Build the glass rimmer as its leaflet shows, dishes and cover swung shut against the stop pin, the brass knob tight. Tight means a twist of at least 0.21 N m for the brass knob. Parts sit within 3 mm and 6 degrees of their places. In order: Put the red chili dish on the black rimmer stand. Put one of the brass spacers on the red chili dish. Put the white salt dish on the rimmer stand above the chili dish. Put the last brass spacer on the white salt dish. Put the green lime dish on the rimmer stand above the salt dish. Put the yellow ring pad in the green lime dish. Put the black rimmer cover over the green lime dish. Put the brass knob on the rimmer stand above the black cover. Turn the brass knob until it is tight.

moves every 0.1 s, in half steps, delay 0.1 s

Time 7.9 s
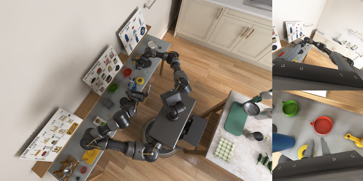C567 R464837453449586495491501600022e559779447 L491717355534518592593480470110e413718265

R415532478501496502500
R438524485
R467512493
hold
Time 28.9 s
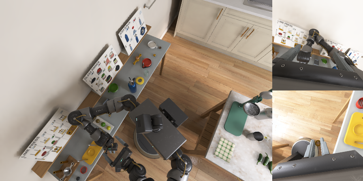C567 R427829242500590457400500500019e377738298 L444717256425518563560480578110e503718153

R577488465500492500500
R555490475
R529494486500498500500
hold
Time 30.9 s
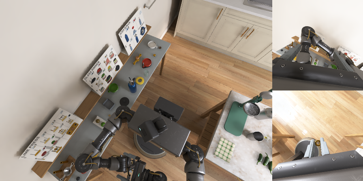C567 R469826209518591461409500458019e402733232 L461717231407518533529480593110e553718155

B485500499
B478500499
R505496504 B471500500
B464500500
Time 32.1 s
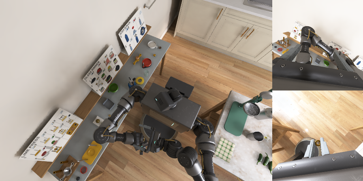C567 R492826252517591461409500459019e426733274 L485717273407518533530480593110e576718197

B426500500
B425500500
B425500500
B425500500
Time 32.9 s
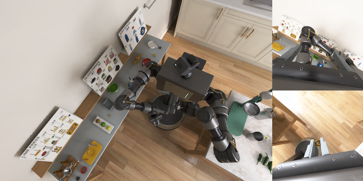C567 R523826306517590461409500459019e457733328 L516717327407518533530480593110e607718250

B439500500
B445500500
B451500500
B456500499
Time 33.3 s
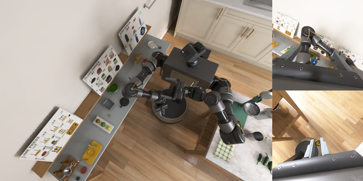C567 R536826328517590461409500459019e470733350 L529717350407518533529480593110e620718272

B462500499
B470500500
B477500500
B483500500
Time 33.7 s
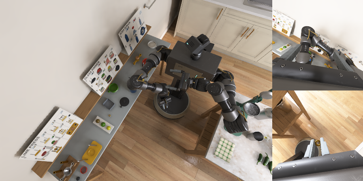C567 R544826342517590461409500459019e478733364 L537717364407518533530480593110e628718286

B491500500
B497500499
B500500494
B501500486
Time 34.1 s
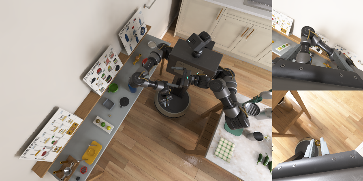C567 R547826346517590461409500459019e480733368 L539717368407518533530480593110e630718291

B501500479
B500500472
B500500465
R499500503 B500500458
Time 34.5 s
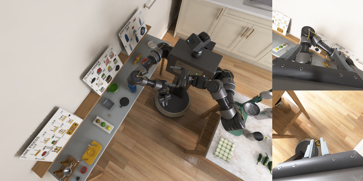C567 R542826348515591460407500464019e477733374 L536717370409518538535480592110e623718289

L498500501 B500500453
B500500448
B500500441
R499498503 B500500436
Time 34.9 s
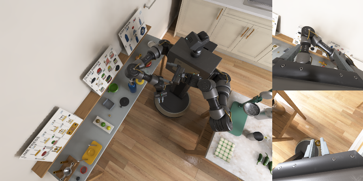C567 R532826357510591459403500477019e471733391 L529717379415518550546480586110e604718287

B500500432
B500500427
B500500424
B500500421
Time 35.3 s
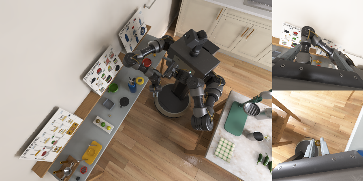C567 R520826372501591458400500497019e467733417 L521717395427518566562480575110e577718289

B500500417
B500500415
R499500503 B500500414
B500500412
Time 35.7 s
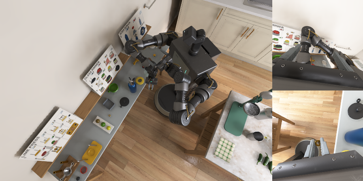C567 R509826392491591458402500520019e468733449 L515717414444518581579480559110e545718299

L501498502 B500500412
B500500412
B500500413
L503500501 B500500413
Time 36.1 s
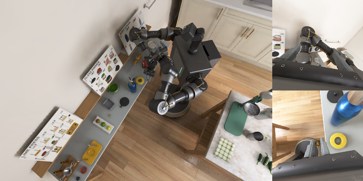C567 R503826417481591462410500545019e478733482 L515717436467518592591480537110e514718317

B500500416
B500500418
B500500421
B500500425
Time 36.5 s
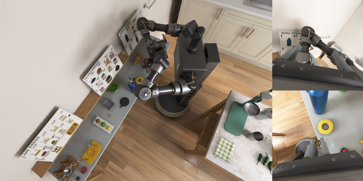C567 R504826441472591468424500565019e496733510 L520717457491518598597480513110e490718342

B500500427
B500500432
B500500437
B500500443
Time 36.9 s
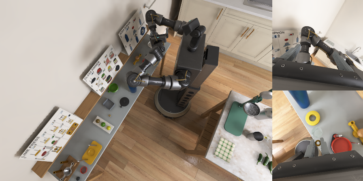C567 R509826461466591474440500580019e516733530 L528717473511518598598480493110e474718367

L501500497 B500500448
R499500498 B500500454
R499500498 L499500498 B500500461
B500500468
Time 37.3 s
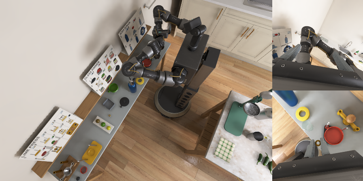C567 R515826475462590480453500588019e533733542 L536717484526518595595480478110e466718387

B500500474
B500500481
B500500488
R499500498 L498500497
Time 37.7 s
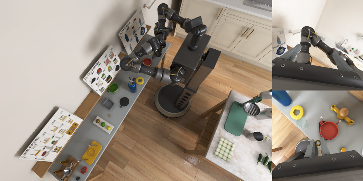C567 R519826481461591483460500592019e542733547 L541717489534518592593480470110e464718397

hold
hold
hold
hold
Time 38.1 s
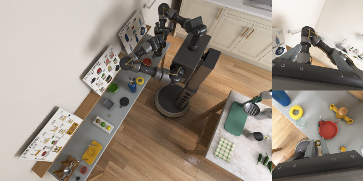C567 R520826481461591483461500592019e543733547 L541717489534518592593480469110e463718398

hold
R472512497
R441526492
R416536487
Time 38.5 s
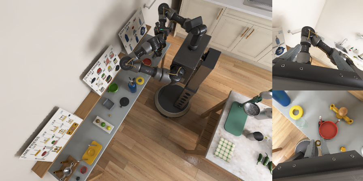C567 R518827481461590483461500592019e543734547 L541717489534518592593480469110e463718398

R412538487
R424532489
R444524493
R469512496
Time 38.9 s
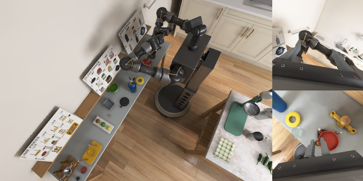C567 R503834479462591483461500592019e540742545 L541717489534518592593480469110e463718398

hold
hold
hold
hold
hold
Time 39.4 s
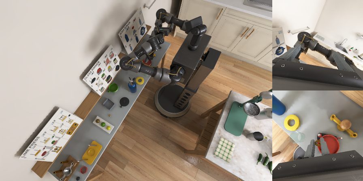C567 R499835479461591483461500592019e539744544 L541717489534518592593480469110e463718398

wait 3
R483500496
R468500494
R461500494
R468500494
R481502496
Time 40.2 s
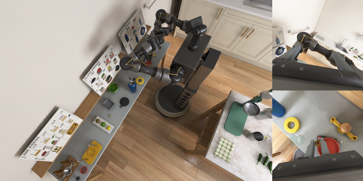C567 R494835478461591483460500592019e538744542 L541717489534518592593480469110e463718398

R492506498e496500493
R498514501
R498522501
R500528500
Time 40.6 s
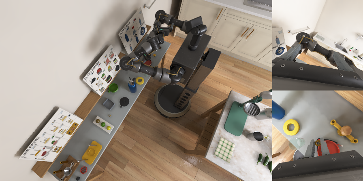C567 R491837477461591483461500592019e537745541 L541717489534518592593480469110e463718398

R500528500
R501536502
R500546500
R500552500
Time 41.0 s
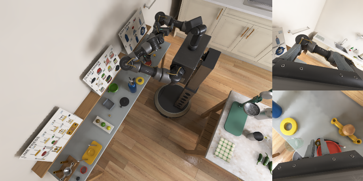C567 R491842477461591483460500592019e537750541 L541717489534518592593480469110e463718398

R500552500
R500544500
R500532500
R500522500
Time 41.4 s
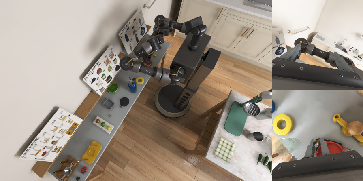C567 R491852477461591483461500592019e537758540 L541717489534518592593480469110e463718398

R500514500
hold
R500502500
hold
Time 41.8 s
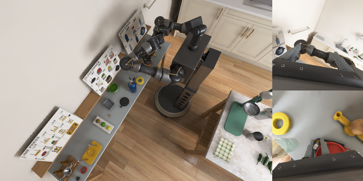C567 R491855477461591483461500592019e537760540 L541717489534518592593480469110e463718398

hold
R500500500500500500515
R500500500500500500508
hold
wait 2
